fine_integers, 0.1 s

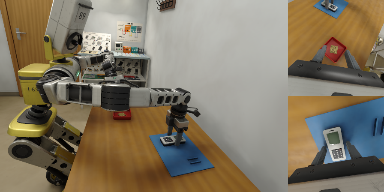R 551 -317 776, 1 1 -100, 8 -100 -1, 64. L 327 -18 859, 29 -67 -68, -92 -39 0, 60. Base. Camera 235 -859 1219, 25 89 -38, 97 -24 9
55090,-31719,77595,-31311,-1299,-190,6397,32741,-1848,85896,21133,-14034,9201,5952,0,0,0

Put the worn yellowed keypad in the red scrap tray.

55090,-31720,78096,-31311,-1281,-188,6397,32740,-1874,85851,21147,-14023,9176,5952,13,3,2
